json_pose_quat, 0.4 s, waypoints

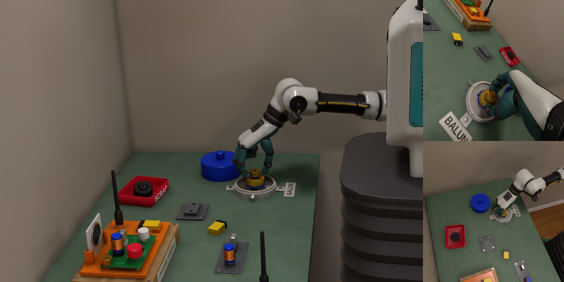R 401 -341 53, 0 -1 -100, 92 40 0, 33, tips 15 23 124, 24 71 125, 6 71 125, -10 40 65, -21 39 59. Base. Camera 66 1303 827, 24 -89 -38, -97 -24 -6
{"arm": {"position": [0.401, -0.341, 0.053], "rotation": [0.002, 0.550, 0.835, -0.003], "gripper": 0.033, "thumb": [0.015, 0.023, 0.124], "index": [0.024, 0.071, 0.125], "middle": [0.006, 0.071, 0.125], "ring": [-0.010, 0.040, 0.065], "little": [-0.021, 0.039, 0.059]}, "base": [0.000, 0.000, 0.000]}

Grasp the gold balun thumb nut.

{"arm": {"position": [0.404, -0.342, 0.055], "rotation": [0.000, 0.183, 0.983, 0.001], "thumb": [0.014, 0.023, 0.124]}}
